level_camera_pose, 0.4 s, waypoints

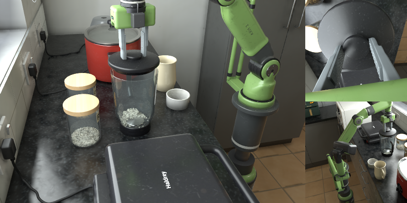R -47 297 741, 0 100 0, 92 0 40, 50. Camera 547, 1 52 86, 100 -2 0
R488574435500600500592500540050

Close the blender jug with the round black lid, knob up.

R488579435500600500592500540040
